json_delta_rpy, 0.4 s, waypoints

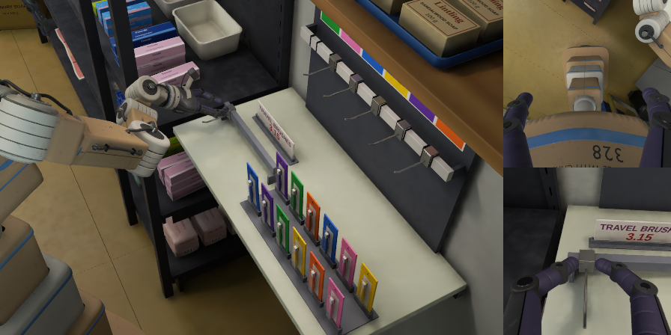R 599 -314 78, 70 -50 -50, -58 -81 1, 19, tips 0 -18 146, 0 17 146. L 283 -26 437, 0 0 -100, 0 -100 0, 126, tips 0 75 146, 0 -74 147. Base. Camera -442 -917 1124, 61 30 -73, 45 -89 1

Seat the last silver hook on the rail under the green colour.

{"right": {"position": {"x": 0.2, "y": 0.1, "z": -13.2}, "rotation": {"roll": 0.1, "pitch": 0.0, "yaw": 0.2}, "thumb": {"thumb_x": 0.0, "thumb_y": -0.6, "thumb_z": 0.1}, "index": {"index_x": 0.0, "index_y": 0.7, "index_z": 0.4}}, "left": {"position": {"x": 0.1, "y": -0.4, "z": -0.1}}}
